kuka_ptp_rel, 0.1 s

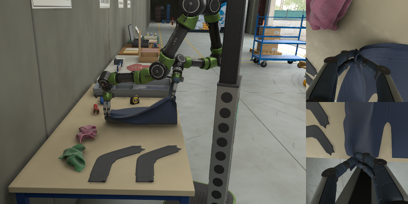R joints -51 -26 124 45 -64 106, 214 76 1036, 11 31 -95, 38 -89 -25, 0, tips 0 -11 145, 12 3 146, -12 3 146. L joints 3 20 63 30 -75 101, 587 221 917, -6 16 -99, 34 -93 -17, 0, tips 0 7 144, 12 -10 147, -12 -10 146. Torso joints 832. Base. Camera -242 1648 1556, 33 -89 -32, -94 -35 2

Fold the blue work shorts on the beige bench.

L: PTP_REL {A1 0.05, A2 0.09, A3 -0.20, A4 0.02, A5 0.07, A6 -0.10}
